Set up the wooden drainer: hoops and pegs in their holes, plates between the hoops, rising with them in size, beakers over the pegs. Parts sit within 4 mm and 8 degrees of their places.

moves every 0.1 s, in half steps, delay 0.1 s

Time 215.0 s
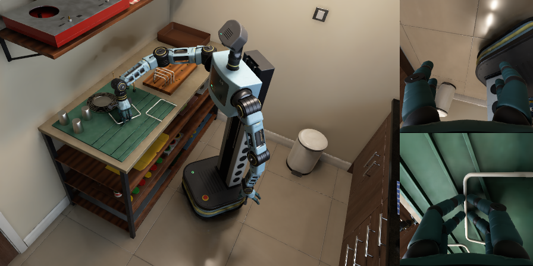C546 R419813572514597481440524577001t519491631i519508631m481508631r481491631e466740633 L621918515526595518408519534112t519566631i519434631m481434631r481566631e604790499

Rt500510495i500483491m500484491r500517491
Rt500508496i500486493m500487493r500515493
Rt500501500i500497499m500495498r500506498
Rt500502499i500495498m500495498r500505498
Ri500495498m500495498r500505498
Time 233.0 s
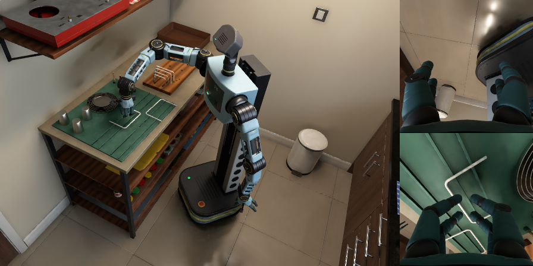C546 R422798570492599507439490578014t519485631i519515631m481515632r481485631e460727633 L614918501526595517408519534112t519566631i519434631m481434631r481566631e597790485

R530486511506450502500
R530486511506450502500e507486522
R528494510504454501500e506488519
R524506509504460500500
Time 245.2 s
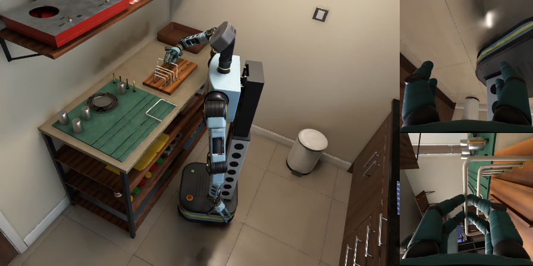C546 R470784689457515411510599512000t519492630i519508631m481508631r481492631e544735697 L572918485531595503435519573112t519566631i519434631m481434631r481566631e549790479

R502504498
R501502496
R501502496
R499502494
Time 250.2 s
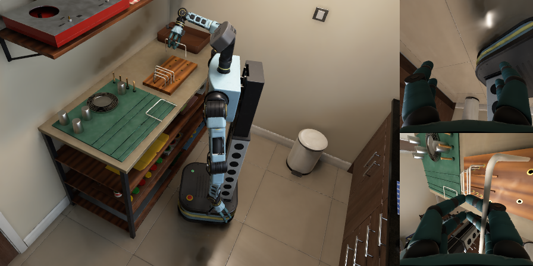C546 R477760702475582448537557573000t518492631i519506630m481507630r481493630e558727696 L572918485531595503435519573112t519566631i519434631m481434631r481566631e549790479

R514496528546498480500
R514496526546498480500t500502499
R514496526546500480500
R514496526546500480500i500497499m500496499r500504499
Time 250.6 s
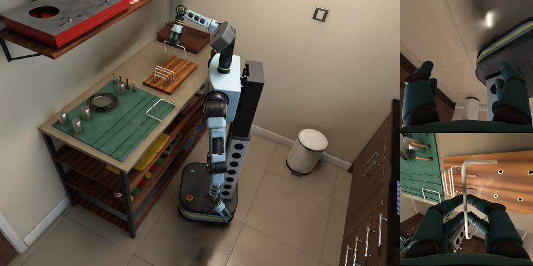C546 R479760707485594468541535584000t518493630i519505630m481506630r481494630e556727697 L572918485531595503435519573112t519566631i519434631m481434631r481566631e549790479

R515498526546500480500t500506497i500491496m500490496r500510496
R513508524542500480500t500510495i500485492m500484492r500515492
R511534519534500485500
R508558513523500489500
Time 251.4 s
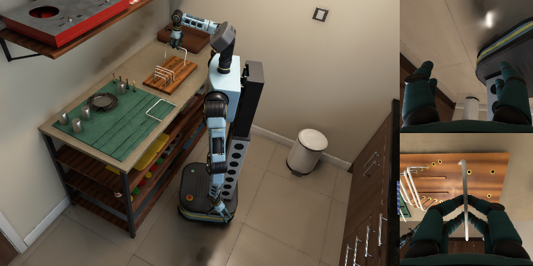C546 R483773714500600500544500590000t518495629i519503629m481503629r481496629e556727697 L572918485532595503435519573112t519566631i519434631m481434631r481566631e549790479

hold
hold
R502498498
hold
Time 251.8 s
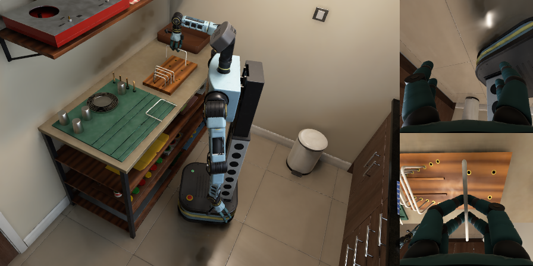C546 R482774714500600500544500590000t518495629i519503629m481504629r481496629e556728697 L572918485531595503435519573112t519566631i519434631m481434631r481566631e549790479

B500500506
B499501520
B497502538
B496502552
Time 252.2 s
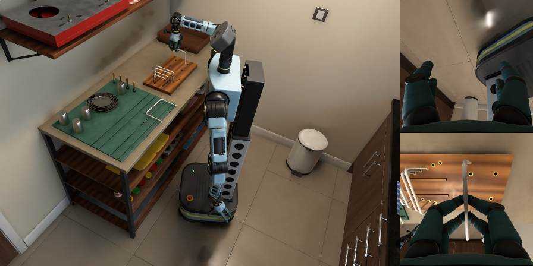C546 R477774711500600500540500592000t518495629i519502629m481504630r481496629e549728696 L575918486531595504432519570112t519566631i519434631m481434631r481566631e555790478

B496503561
B496503564
B496503562
B496502554
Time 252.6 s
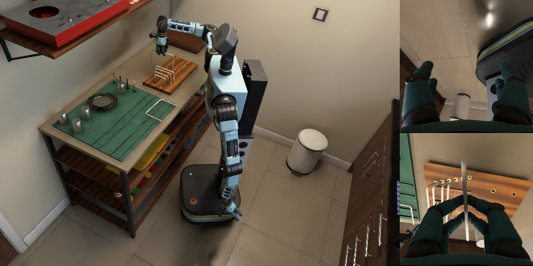C546 R451774688500600500520500598000t518494629i519503629m481504630r481496629e527728690 L594918489530595511419519555112t519566631i519434631m481434631r481566631e574790477

B497502541
B498501524
B500500511
B501499514
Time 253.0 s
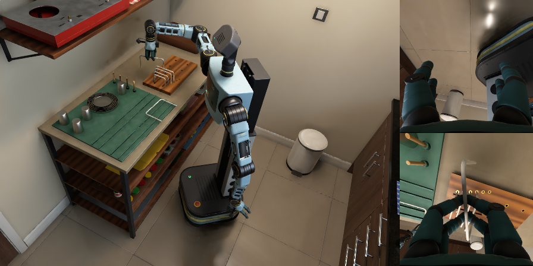C546 R443773678500600500512500599000t518495629i519502629m481504630r481496629e518728686 L602918491529595513414519548112t519566631i519434631m481434631r481566631e582790478

B501499529
B501499546
B502498558
B503498564
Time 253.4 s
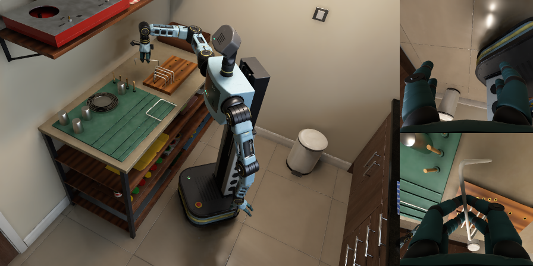C546 R431774665500600500501500600000t518495629i519502629m481506630r481495629e502728679 L608918496527595516410519539112t519566631i519434631m481434631r481566631e593790481

B503498563
Rm500487493 B502498557
Rr500512494 B501498546
B501499530
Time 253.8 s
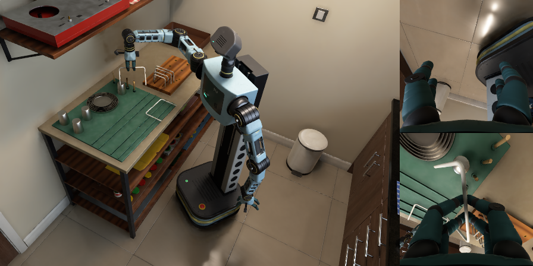C546 R414774639500600500483500599000t518495629i519502629m481505630r481497629e483728667 L619918505524595521404519521112t519566631i519434631m481434631r481566631e606790488

B501500512
hold
hold
hold
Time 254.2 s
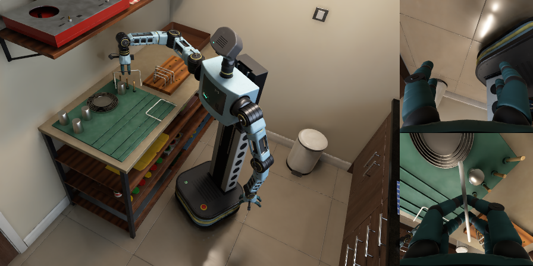C546 R411774634500600500480500598000t518494629i519503629m481504630r481497629e480728665 L621918507523595522404519518112t519566631i519434631m481434631r481566631e607790489

hold
hold
R508496466500488500500
R514492432500476500500
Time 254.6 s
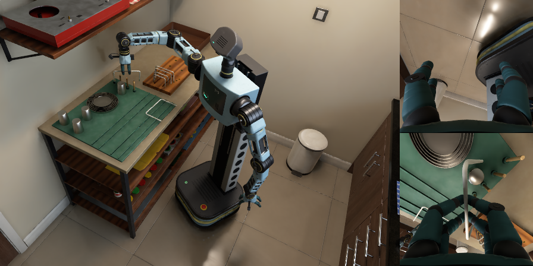C546 R411774633500600500478500598000t518495629i519502629m481505630r481496629e480728665 L621918507523595522404519518112t519566631i519434631m481434631r481566631e607790489

R521488396500464500500
R523486377500456500500
R526486367500452500500
R528488364500450500500
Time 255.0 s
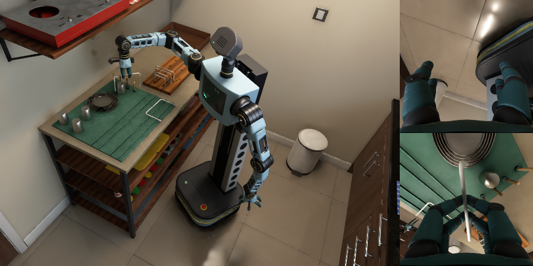C546 R414772615500600501457499590000t518494629i519503629m481504630r481497629e474728661 L621918507523595522404519518112t519566631i519434631m481434631r481566631e607790489

R528486364498450499500
R529486362498450499500
R527486363498450499500
R528486364500450500500e439502423
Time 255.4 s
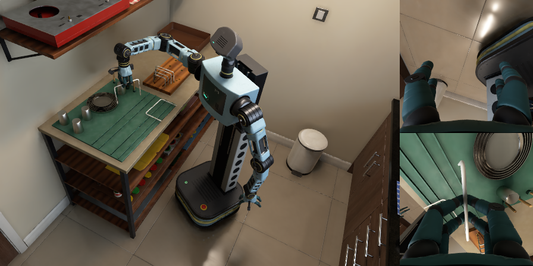C546 R418770595500600501436500577000t518495629i519502629m481504630r481496630e464729651 L621918507523595522404519518112t519566631i519434631m481434631r481566631e607790489

R528488364497450501500e443500416
R528490368497452501500e447498412
R525504390497460501500e458502425
R518522418500470500500e470506443
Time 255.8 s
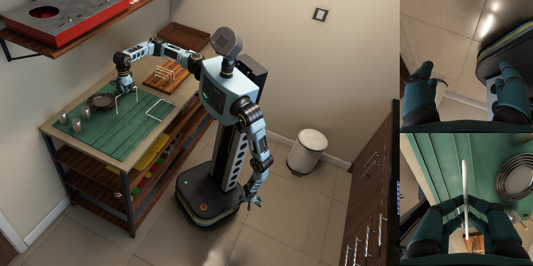C546 R422768572500600500417500555000t518495629i519502629m481504630r481496630e454729638 L621918507523595522404519518112t519566631i519434631m481434631r481566631e607790489

R512548451
R506564478
R503576495
R502578501
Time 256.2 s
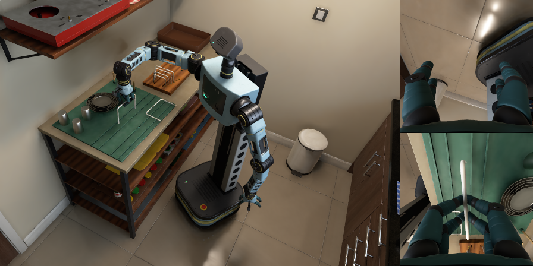C546 R423778564500600501412500547000t518495629i519502629m481504630r481496630e452732633 L621918507523595522404519518112t519566631i519434631m481434631r481566631e607790489

R502568501
R502552501
R502530501
R503514502
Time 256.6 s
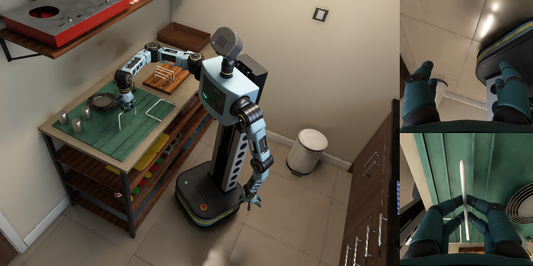C546 R423787564500600501412500547000t518494629i519503629m481503630r481496630e453735634 L621918507523595522404519518112t519566631i519434631m481434631r481566631e607790489

hold
hold
hold
hold
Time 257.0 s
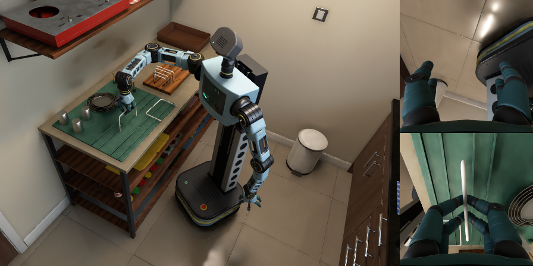C546 R423789564500600500412500547000t518495629i519502629m481503630r481496630e453735634 L621918507523595522404519518112t519566631i519434631m481434631r481566631e607790489

hold
R502498501
R502504501
R501512503
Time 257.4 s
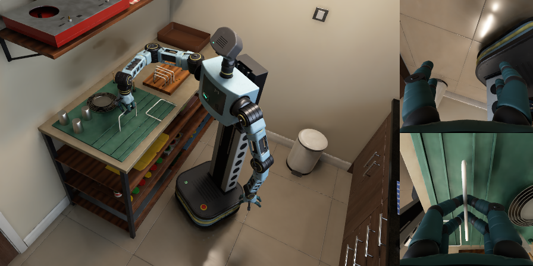C546 R423789564500600500412500547000t518495629i519502629m481503629r481496630e453735634 L621918507523595522404519518112t519566631i519434631m481434631r481566631e607790489

R497520505
R491522508
R482520511
R475514515
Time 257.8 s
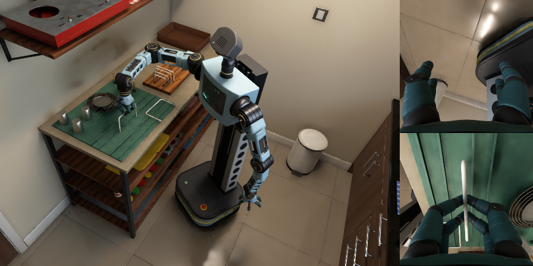C546 R422792565500600501412500547000t518495629i519502629m481504630r481495630e453736634 L621918507523595522404519518112t519566631i519434631m481434631r481566631e607790489

R471512518r500515492
R468512519
R468514519
R469516517
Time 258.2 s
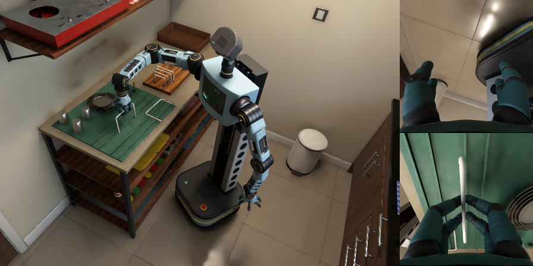C546 R417794568500600500412500547000t518494630i519504629m481505630r481494630e453737634 L621918507523595522404519518112t519566631i519434631m481434631r481566631e607790489

R469516517
R470518515
R472522516t500507497i500490495m500489494r500512494
R475524515t500501500i500499500m500499499r500502499
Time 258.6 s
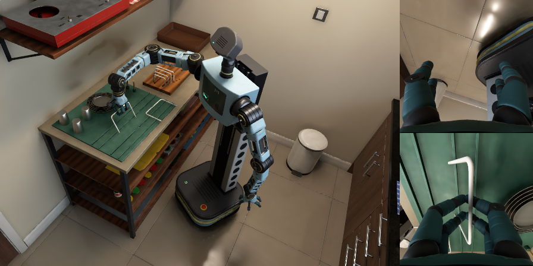C546 R411798570500600500412500547000t518493630i519504629m481505630r481494630e453738634 L621918507523595522404519518112t519566631i519434631m481434631r481566631e607790489

R475526515t500499500i500500499
R476528514
R479530513t500501499i500498499r500502498
R480532511t500503498i500495498m500495497r500505497
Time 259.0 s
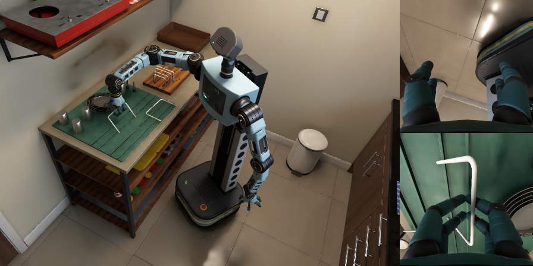C546 R407803573500600500412500547000t518492630i519506629m481506630r481493631e453739633 L621918507523595522404519518112t519566631i519434631m481434631r481566631e607790489

R482532511t500508497i500489495m500489494r500511494
R485534510t500502500i500497500m500497499r500503499
R485534510t500500502i500501502m500501502r500500502
R486536508t500501501r500500501
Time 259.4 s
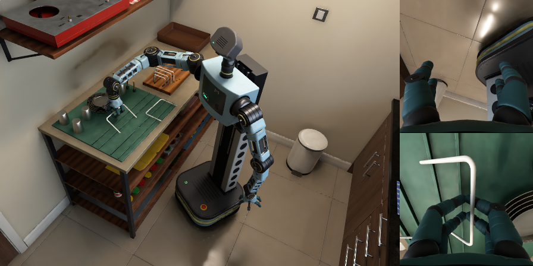C546 R404809575500600500412500547000t518492631i519506631m481506630r481493631e453741632 L621918507523595522404519518112t519566631i519434631m481434631r481566631e607790489

R489532507t500499500i500501500m500503500r500498500
R492526507t500504497i500493496m500494496r500506496
R495518504t500509496i500486493m500487493r500513493
Rt500511495i500483491m500483492r500517492
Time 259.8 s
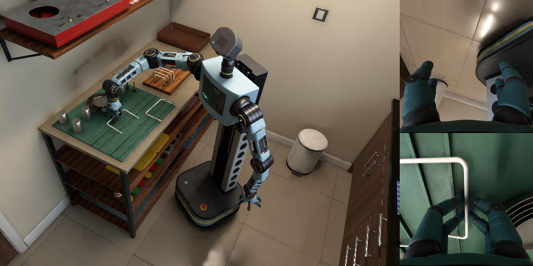C546 R402813575500600500412500547000t518493630i519505630m481506630r481494630e453743630 L621918507523595522404519518112t519566631i519434631m481434631r481566631e607790489

hold
hold
Ri500485492r500514493
Rt500510495i500484492m500486493
Ri500484492
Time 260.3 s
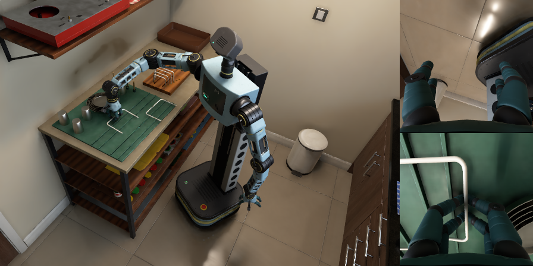C546 R402814576500600500412500547000t518493630i519504630m481503629r481496630e453743630 L621918507523595522404519518112t519566631i519434631m481434631r481566631e607790489

Rt500506497i500490495m500492496r500508496
Rt500496500i500503499m500505500r500496500
Rt500490501i500512501m500514502r500487502
Rt500491501i500512501m500514501r500487501
Rm500510501
Rm500504500r500496500
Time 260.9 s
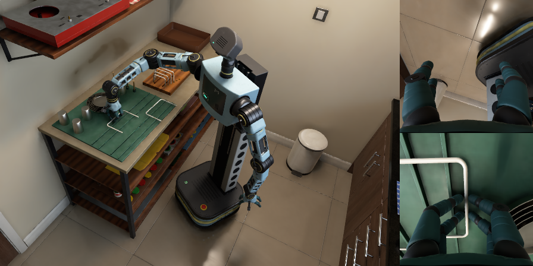C546 R401814576500600500412500547015t518484631i519515631m481516631r481484631e453743630 L621918507523595522404519518112t519566631i519434631m481434631r481566631e607790489

hold
hold
Rm500499500r500499501
hold
hold
Ri500499500r500500501
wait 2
R502500501r500499500
R502498501
R502486501
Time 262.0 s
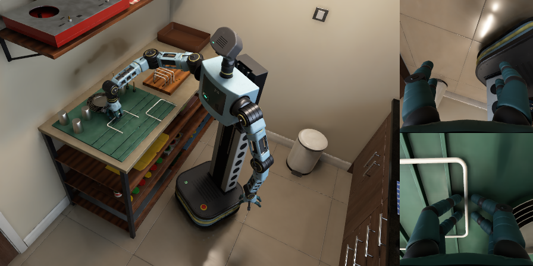C546 R401814576500600500412500547016t518484631i519516631m481517631r481484631e453743630 L621918507523595522404519518112t519566631i519434631m481434631r481566631e607790489

R502472501
R500448500497500498500
R500430500497500494500
R499408502494498487500t500501500
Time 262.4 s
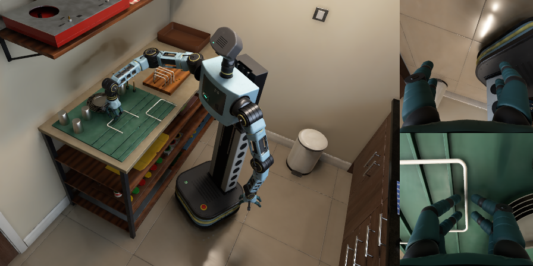C546 R401806576502600499412502547016t518483631i519516631m481516631r481484631e453741631 L621918507523595522404519518112t519566631i519434631m481434631r481566631e607790489

R499398502491498483500
R499412502491498483500
R499444502492500486500
R499490502494500490500
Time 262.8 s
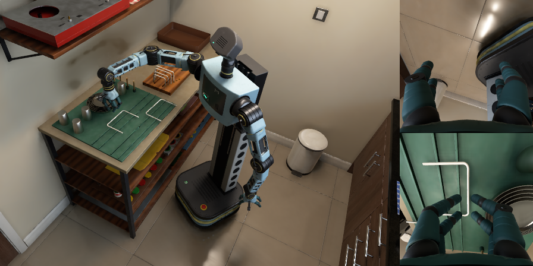C546 R401793576510599494412511546015t518484631i519516631m481516631r481484631e452737631 L621918507523595522404519518112t519566631i519434631m481434631r481566631e607790489

R500526500e496504491
R503542499e499506495
R502538501
R502524501
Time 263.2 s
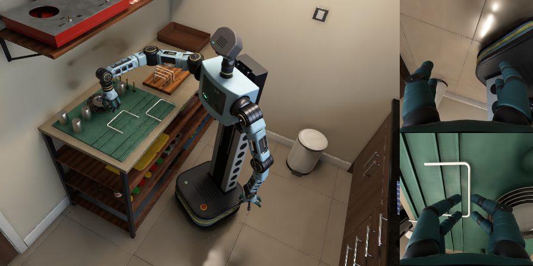C546 R401798576512599493412514546015t518484631i519516631m481516631r481484631e452738630 L621918507523595522404519518112t519566631i519434631m481434631r481566631e607790489

hold
hold
hold
hold
hold
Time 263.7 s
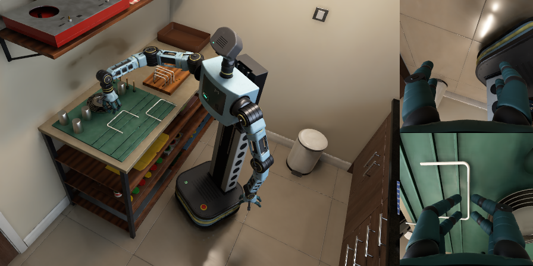C546 R401800576512599493412514546015t518484631i519516631m481516631r481484631e452738630 L621918507523595522404519518112t519566631i519434631m481434631r481566631e607790489

hold
hold
R503500502
hold
hold
R502498501
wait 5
R505522499502500501500t500502499i500497499m500497499r500505498
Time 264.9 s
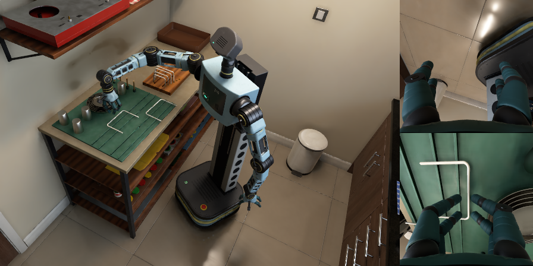C546 R401800576512599493412514546015t518484631i519516631m481516631r481484631e452738630 L621918507523595522404519518112t519566631i519434631m481434631r481566631e607790489

R508544498t500506498i500492497m500492498r500510497
R507562500t500502499i500497499m500498499r500503499
R506564501t500499501i500502501m500501501r500498501
R503554502
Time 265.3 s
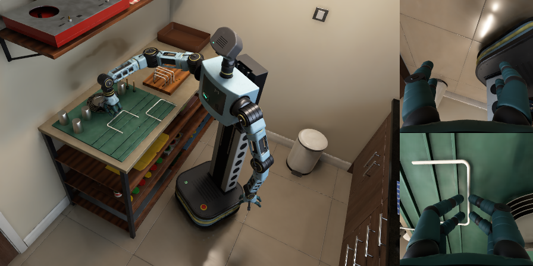C546 R402810576512599494412514546010t518487631i519513630m481514630r481488630e452741629 L621918507523595522404519518112t519566631i519434631m481434631r481566631e607790489

R502538501500500500500t500498501
hold
Rr500499500
hold
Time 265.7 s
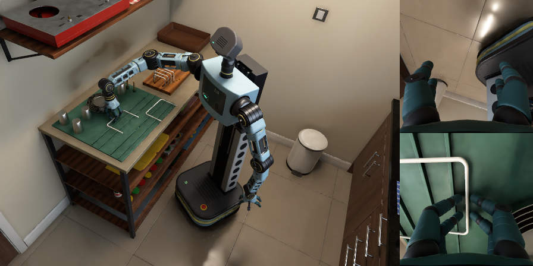C546 R402813576512599494412514546013t518485631i519515631m481515631r481486631e452743628 L621918507523595522404519518112t519566631i519434631m481434631r481566631e607790489

hold
Rt500505500i500495500m500495500r500505500
hold
Rt500505500i500495500m500495500
Rt500505500i500495500m500495500r500505500
